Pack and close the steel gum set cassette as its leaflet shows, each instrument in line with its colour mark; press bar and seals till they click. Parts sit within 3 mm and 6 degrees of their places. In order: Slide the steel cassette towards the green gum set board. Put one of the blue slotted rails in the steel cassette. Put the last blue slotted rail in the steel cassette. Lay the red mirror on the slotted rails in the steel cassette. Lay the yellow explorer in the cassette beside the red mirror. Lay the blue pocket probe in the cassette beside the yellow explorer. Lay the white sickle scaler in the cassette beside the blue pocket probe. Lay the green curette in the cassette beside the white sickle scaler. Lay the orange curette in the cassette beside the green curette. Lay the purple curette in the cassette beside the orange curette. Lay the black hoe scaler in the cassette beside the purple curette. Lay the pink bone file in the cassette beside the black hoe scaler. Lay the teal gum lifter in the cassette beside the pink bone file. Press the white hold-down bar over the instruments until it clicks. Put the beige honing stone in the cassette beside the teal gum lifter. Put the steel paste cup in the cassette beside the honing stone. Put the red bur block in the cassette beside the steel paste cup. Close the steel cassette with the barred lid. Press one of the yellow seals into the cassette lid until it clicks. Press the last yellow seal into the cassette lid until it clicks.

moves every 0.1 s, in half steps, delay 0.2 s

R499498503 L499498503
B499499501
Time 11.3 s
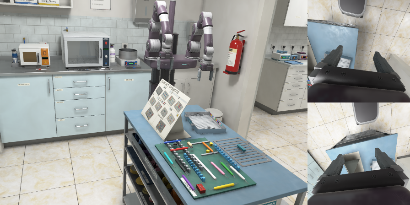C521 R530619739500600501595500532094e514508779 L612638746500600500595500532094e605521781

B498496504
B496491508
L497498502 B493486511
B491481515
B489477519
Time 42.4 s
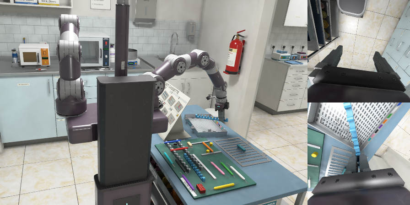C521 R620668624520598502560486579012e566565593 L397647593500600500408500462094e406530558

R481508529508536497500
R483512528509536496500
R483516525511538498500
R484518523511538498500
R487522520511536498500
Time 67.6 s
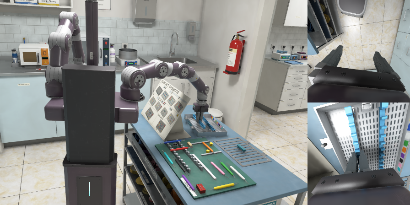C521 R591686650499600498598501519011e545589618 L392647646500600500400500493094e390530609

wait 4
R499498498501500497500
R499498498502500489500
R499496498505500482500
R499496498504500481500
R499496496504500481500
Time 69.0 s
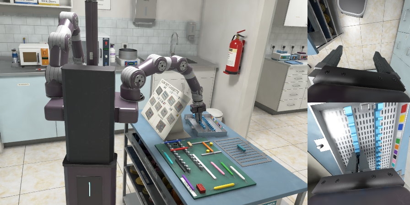C521 R592686650522598503596478519011e541579619 L392647646500600500400500493094e390530609

R499506498
R499504498
hold
R497498502
R498498504
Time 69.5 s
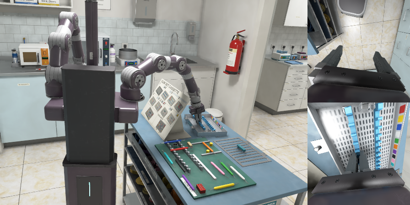C521 R592688650526596504595474519011e541580619 L392647646500600500400500493094e390530609

R498500504503500501500
R497502499
R499502498503500501500
R497500499503500501500
R494500499
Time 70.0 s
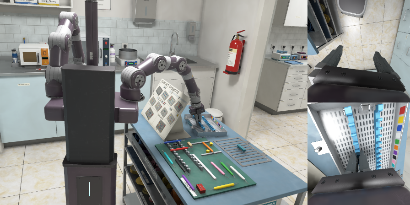C521 R592689651525597506595474519011e541580619 L392647646500600500400500493094e390530609

R493498497499500506500
R493500497495500518500
R496500498494500528500
R497502499495500529500
R497500499498500526500
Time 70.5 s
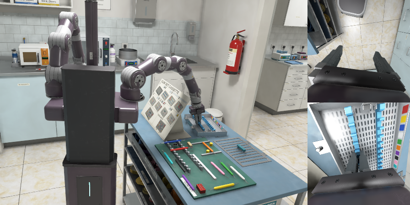C521 R591689651517598505597482519011e543583618 L392647646500600500400500493094e390530609

R497500499498500518500
R497502499499500510500
R499506498
R499508498
R499508498
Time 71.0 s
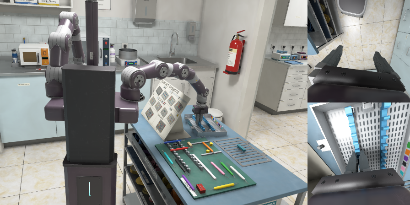C521 R591690651499600503598500519011e546591617 L392647646500600500400500493094e390530609

R499504498
hold
hold
R499498498498500501515
R499498498498500501509
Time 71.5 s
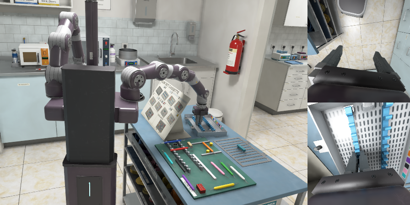C521 R591692651499600502598500519011e546593617 L392647646500600500400500493094e390530609

hold
R498484497
R498468497
R498444494502498499500
R500428488502494499500
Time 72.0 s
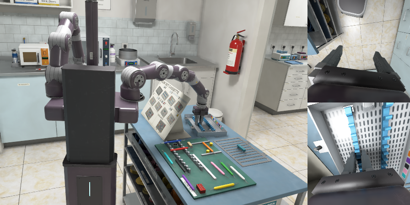C521 R592689651499600502598501519020e546591617 L392647646500600500400500493094e390530609

R505420468503484501500
R510428443504472502540
R518446419506464501540
R520468403506462501540
R521484398506464501534
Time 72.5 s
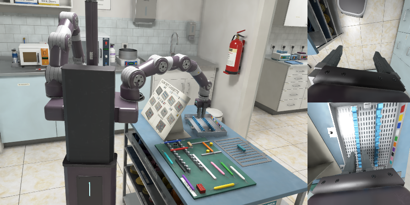C521 R593673643499600505594500534047e547572609 L392647646500600499400500493094e390530609

R521494398506464501500
R523498396506464498500
R521500398506464498500
R516498396506464498500
R508498396506464498500
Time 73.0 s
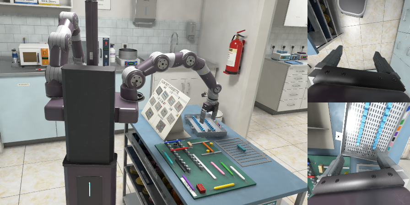C521 R601670614496599511575496566094e553567592 L392647646500600499400500493094e390530609

R491498398506464498500
R473500401505464497500
R451500410507464496500
R432498422507464496500
R417498440507464496500
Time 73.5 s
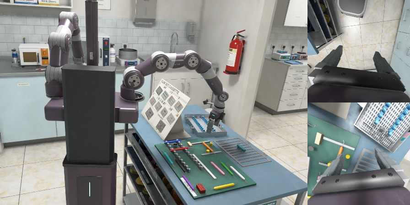C521 R597671588494598517549488586094e553563576 L392647646500600500400500493094e390530609

R409498452508464497500
R403498458506464498500
R402498459507464496500
R402498457507464496500
R403498454508464497500
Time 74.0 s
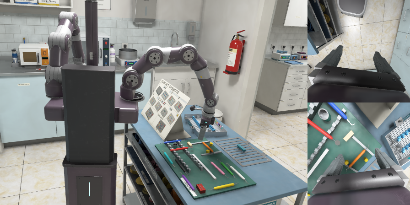C521 R573670574492597522518480596094e545553565 L392647646500600500400500493094e390530609

R406500452509464496500
R407500446508464495500
R409500442508464495500
R414504442508466495500
R426514446507470496500
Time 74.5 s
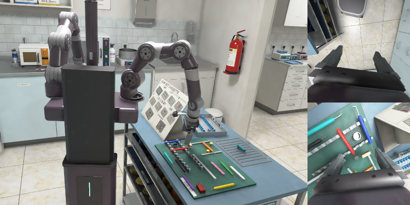C521 R552670562490596527488472595094e535549552 L392647646500600500400500493094e390530609

R439522454505474497500
R459528470502484499500
R478528485
R491518497
hold
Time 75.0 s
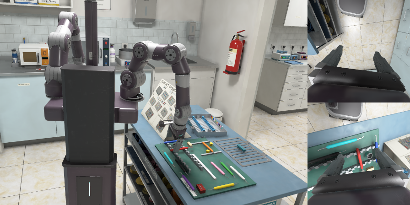C521 R537675551488594531467467588094e530554541 L392647645500600500400500493094e390530609

hold
hold
hold
hold
hold
R500500500
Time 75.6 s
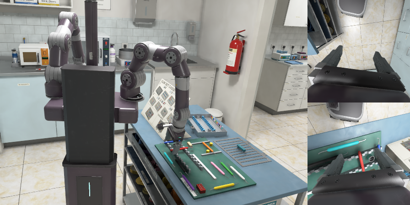C521 R536677551487595530467468589094e530555541 L392647646500600500400500493094e390530609

hold
hold
R498498501
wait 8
R499506503501498497460
R500514507499496496460
R499522510498498497460
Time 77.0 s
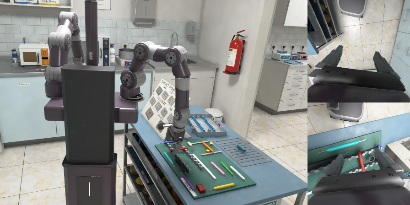C521 R536677551488595530466468588086e531555541 L392647646500600500400500493094e390530609

R498528511499498498461
R495528511
R496524508
R496516505
R498510504
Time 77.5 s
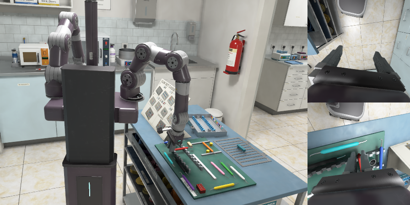C521 R536685554488595529464468588017e533561542 L392647646500600500400500493094e390530609

R497504502
hold
hold
R500500500500500500484
hold
hold
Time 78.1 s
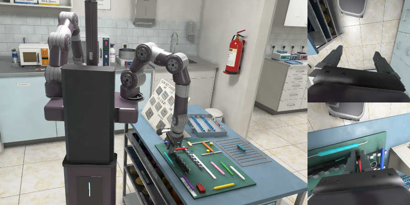C521 R536686554489595529464469588012e533563542 L392647646500600500400500493094e390530609

hold
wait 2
R498482501
R499464503e498466504 Le499500498
R508444509500502500500
R523434521
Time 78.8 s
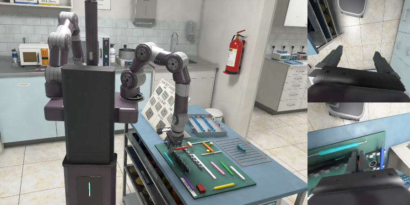C521 R536681554489595529464469588012e533559543 L392647646500600500400500493094e390530609

R546438541500502500500
R567452561503504501500
R579472570503504501500
R583486572502504499500
R586494573502504499500
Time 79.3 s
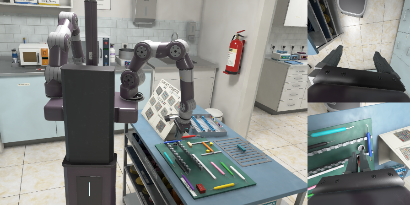C521 R549670566489595528467469589012e535549555 L392647646500600500400500493094e390530609

R584496574503504498500
R583496575503504498500
R582496578502504499500
R580498579502504499500
R579498580501504497500
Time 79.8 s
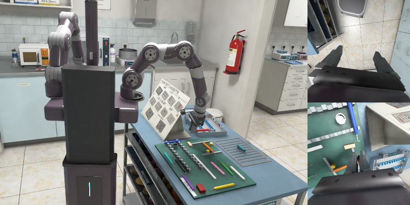C521 R572669585489595529470469590012e544553570 L392647646500600500400500493094e390530609

R577496581501504497500
R574496583502504499500
R570498588503504498500
R565498591502504496500
R558496596501504497500
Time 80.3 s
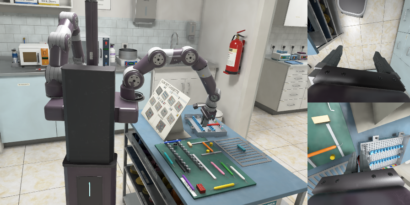C521 R593669610490595529473470591012e551563583 L392647646500600500400500493094e390530609

R550496599502504499500
R536498603502506499500
R520498607
R495498609503504498500
R471498605503504498500
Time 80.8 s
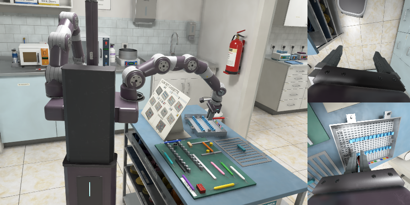C521 R603669637492595528476470593012e554575598 L392647646500600500400500493094e390530609

R451500600502504499500
R439504593502504499500
R436512588502504499500
R437522582500504500500
R449538567501504502500
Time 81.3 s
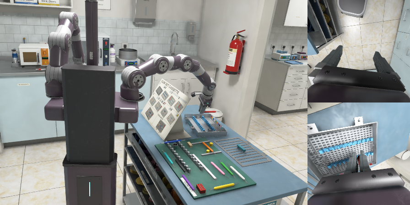C521 R591671660494595529480470593012e546576612 L392647646500600500400500493094e390530609

R461548550
R477544527
R490534511
R497518499
hold
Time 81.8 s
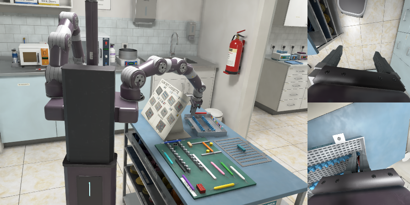C521 R582682672493595529481470594012e543585620 L392647646500600500400500493094e390530609

R498496497
hold
hold
hold
hold
R498496497
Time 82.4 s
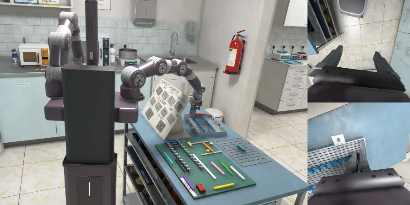C521 R582682672494595530481470593012e543586620 L392647646500600500400500493094e390530609

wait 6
R498500497
R498504497
R498506497
R499506498502500499500
R499508498
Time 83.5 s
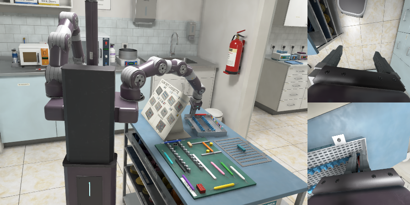C521 R582683671493595530481470593012e543586620 L392647646500600500400500493094e390530609

R499508498
R498506497
R496506498
R496508498
R499508498
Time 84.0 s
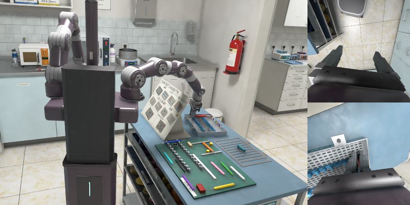C521 R582686671494595530481469593012e543588620 L392647646500600500400500493094e390530609

R499508498
R499508498
hold
R498506497
hold
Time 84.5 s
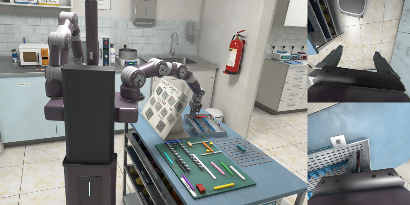C521 R582688672494595531481469593012e543591620 L392647646500600500400500493094e390530609

R499498498500500500500
R498498497
hold
hold
hold
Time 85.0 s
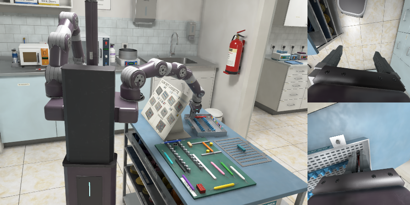C521 R583688672494595531481469593012e543590620 L392647646500600499400500493094e390530609

hold
hold
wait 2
R496500498
hold
R498502497498500501500
